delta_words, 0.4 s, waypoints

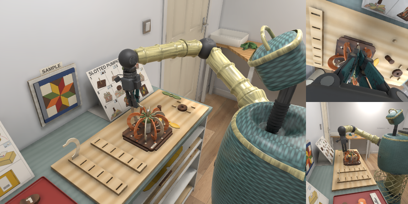R -83 631 957, 9 99 -6, 58 0 81, 3. Camera 803, 1 54 84, 100 -2 0

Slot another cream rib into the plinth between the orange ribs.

R right 1 down 24 tipaway 0 close 3
